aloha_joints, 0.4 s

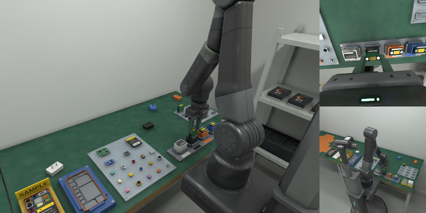R joints 8 25 128 -1 27 -8, 302 -101 99, 0 -1 -100, 1 -100 1, 44. Torso joints 475. Base. Camera -154 569 643, 63 -61 -48, -66 -74 6
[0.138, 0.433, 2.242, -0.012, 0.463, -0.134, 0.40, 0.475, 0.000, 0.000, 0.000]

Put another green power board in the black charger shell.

[0.140, 0.530, 2.257, -0.015, 0.353, -0.132, 0.31, 0.475, 0.000, 0.000, 0.000]
